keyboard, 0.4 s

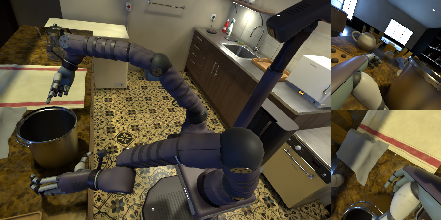R -400 521 596, -8 44 -89, -49 76 42, 47, tips 15 -2 140, 15 86 140, 6 35 80, -9 32 70, -22 32 63. L -259 608 355, -62 39 68, 75 3 66, 114, tips 15 48 120, 21 -133 123, 4 -133 124, -13 -134 119, -31 -133 100. Camera 1690, 12 64 76, 98 -18 0

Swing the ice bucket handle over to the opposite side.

R> d8 r38 w49 i1 e2 j5 z10 thumb 0 -6 0 index 0 6 0 L> d27 r40 s29 k4 e1 l1
